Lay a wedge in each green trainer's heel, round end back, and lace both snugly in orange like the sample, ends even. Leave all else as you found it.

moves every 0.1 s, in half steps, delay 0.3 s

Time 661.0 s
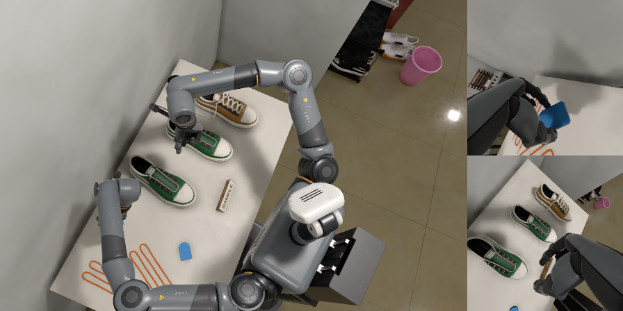C569 R488776358482581445548557567016t517524624i525568625m506544575r487540567e569720395 L432824305519598493573490567023t516482623i526429625m506456564r487459557e463752244

L546454531506438470500e505476524
L546458531506436470500e504480516
L548466531506436470500e501496502
L548470531507436469500e496510491
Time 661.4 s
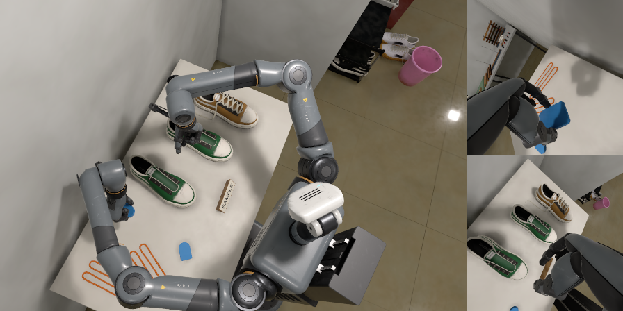C569 R488776358482581445548557567016t517524624i525568625m506544575r487540567e569720395 L444811314542590514526473593024t516482623i526429625m506455563r486457556e464746251

L549478528507436467500
R499500498 L549482528507438467500
R498522490 L550488530507438469500
R496552478 L553492531507436469500t503489499
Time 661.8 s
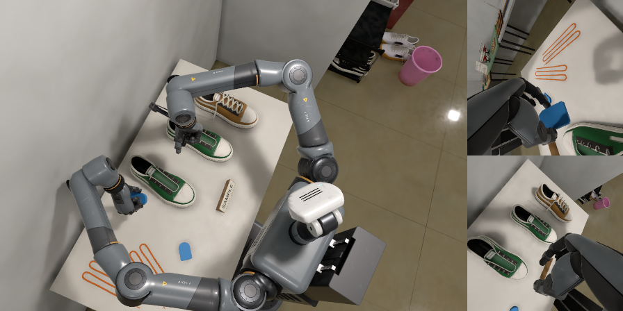C569 R488776358482581445548557567016t517524624i525568625m506544575r487540567e569720395 L455803322548578540474469592024t516482623i526429625m506455563r486457556e464747249

R494568472 L553498531507436469500
R491568471 L553502531507436467500
R495546481 L553508531507436467500
L555512532507436469500
